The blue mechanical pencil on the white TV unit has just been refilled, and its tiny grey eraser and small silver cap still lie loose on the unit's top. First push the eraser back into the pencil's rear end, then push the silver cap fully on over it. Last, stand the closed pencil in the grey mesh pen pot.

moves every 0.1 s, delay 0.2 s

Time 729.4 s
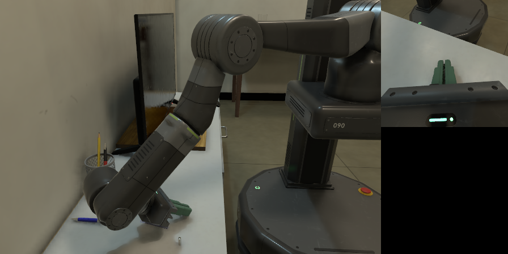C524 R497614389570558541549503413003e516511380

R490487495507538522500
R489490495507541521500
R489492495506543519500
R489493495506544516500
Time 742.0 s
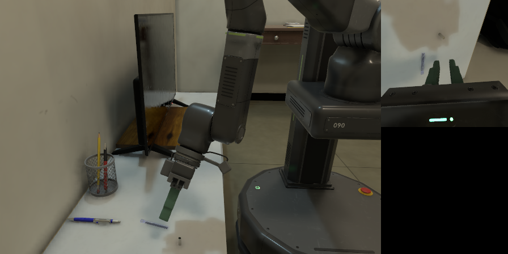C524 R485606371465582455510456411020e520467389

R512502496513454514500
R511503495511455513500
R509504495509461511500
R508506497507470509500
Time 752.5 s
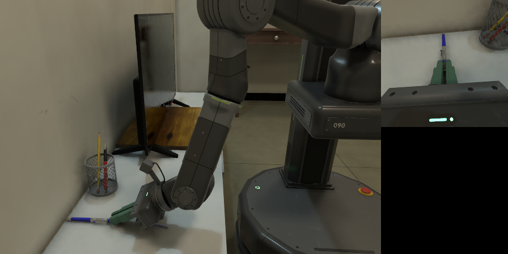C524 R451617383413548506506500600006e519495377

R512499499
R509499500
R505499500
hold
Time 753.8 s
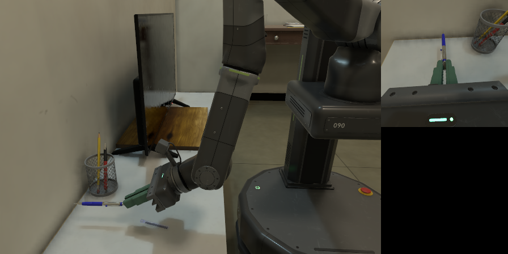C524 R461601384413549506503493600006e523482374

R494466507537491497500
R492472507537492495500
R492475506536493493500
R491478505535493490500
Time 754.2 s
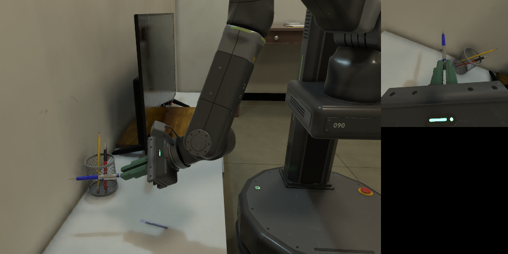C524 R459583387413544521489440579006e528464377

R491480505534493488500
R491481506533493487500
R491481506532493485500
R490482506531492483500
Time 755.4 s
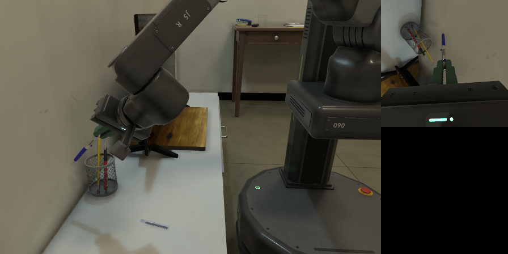C524 R446562393433553552427443462006e529452389

R488489508517484473500
R488491509515482473500
R488494509514481473500
R488498509511483477500
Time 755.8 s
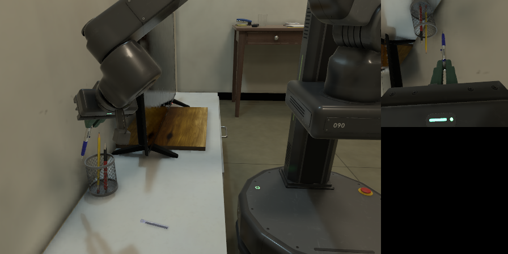C524 R441558396444562554424488436006e527450395

R489503508508487482500
R493508507505493489500
R497511505502497495500
R499508503
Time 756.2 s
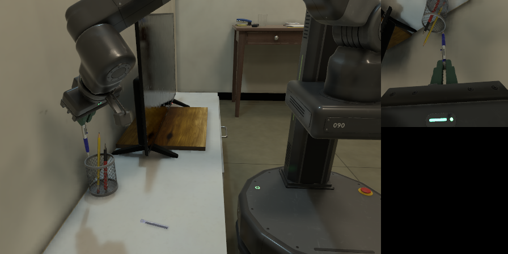C524 R436558400453571553442520421006e524451401

hold
hold
hold
hold
R500504502
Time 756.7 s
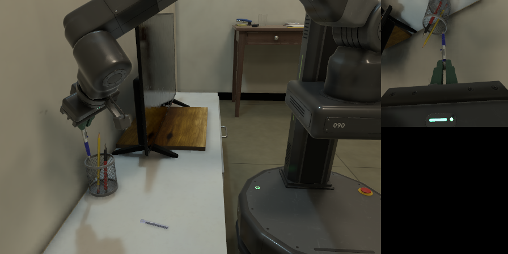C524 R435561401454571553443522421006e522453402

R500510504
R499517507501500501500
R498522508
R498527509
R498528510
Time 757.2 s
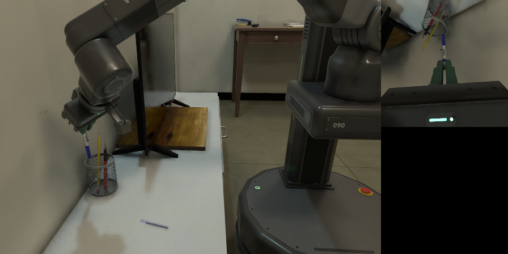C524 R435565402454571553443522421006e520456402

R497528511
R498527511
R499523509
R499518507
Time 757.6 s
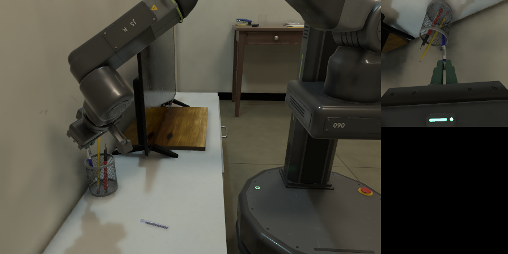C524 R433578406453571553443522421006e516465402

R499513505
R499508503
R500504502
hold
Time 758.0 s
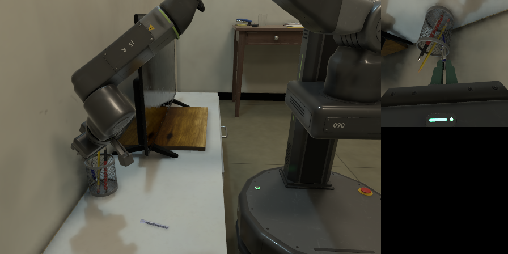C524 R432586410453570553443522421006e513471403

R501500501
hold
hold
hold
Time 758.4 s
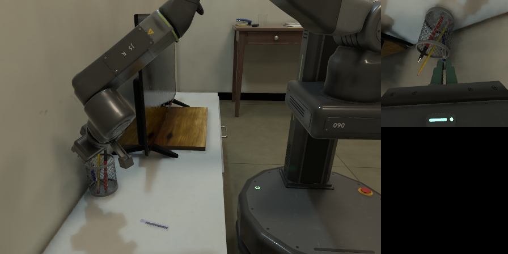C524 R432588410453571553443522421006e512472404

R500499500500500500517
hold
R501499500
hold
hold
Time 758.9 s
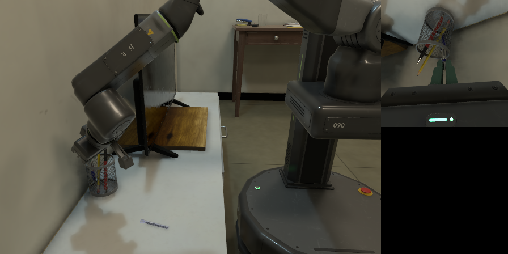C524 R432588410453571553443522421016e512472404

hold
R502496499500500500511
R506490497
R511481494500500500511
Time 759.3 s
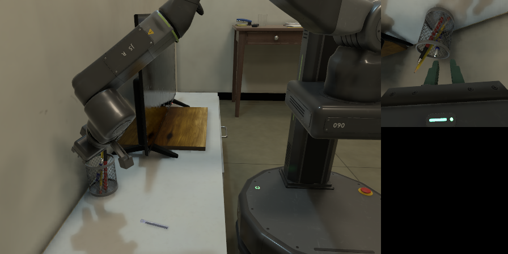C524 R432588410453571553443522421032e512472404

R515472491
R519465489
R521463488
R520466489
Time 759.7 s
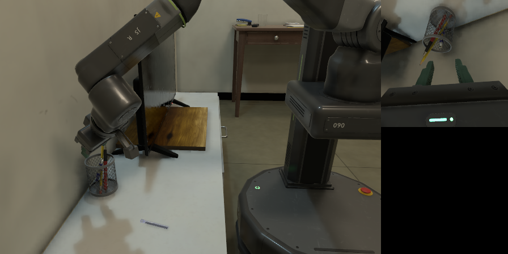C524 R437579407453571553443522421045e516464402

R516473491
R510483495
R504493498
hold
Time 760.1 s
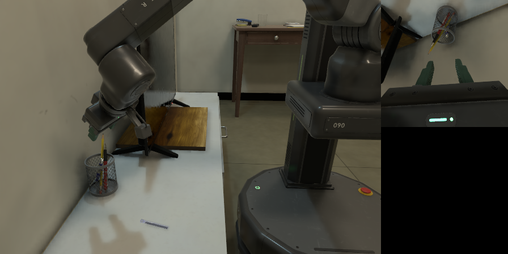C524 R445566403453571553443522421045e524451401

hold
hold
hold
hold
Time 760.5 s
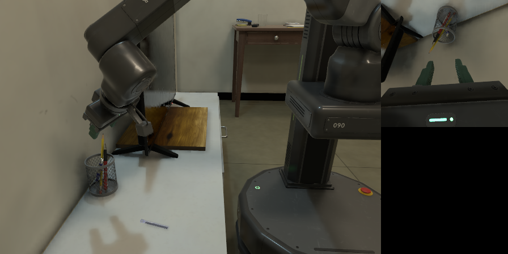C524 R445565402454571553443523421045e525450400

hold
hold
hold
hold
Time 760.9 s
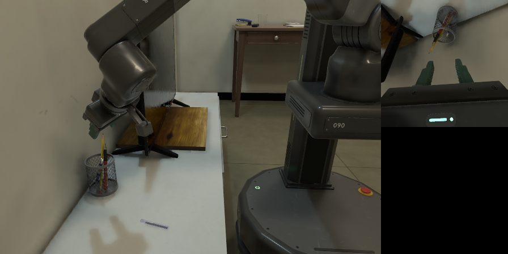C524 R445565402454571553443523421045e525450400

done
